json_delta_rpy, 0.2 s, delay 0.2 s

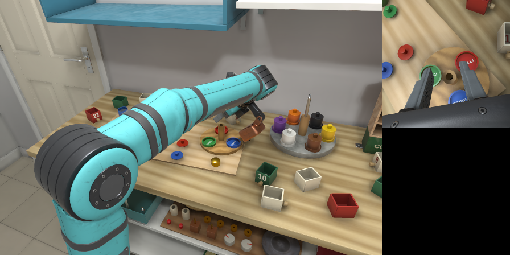R 667 -261 124, 42 47 -77, 75 -67 0, 40. Camera -154 -244 641, 82 10 -57, 8 -100 -6

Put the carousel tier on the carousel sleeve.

{"arm": {"position": {"x": -0.7, "y": 0.1, "z": -23.5}}}
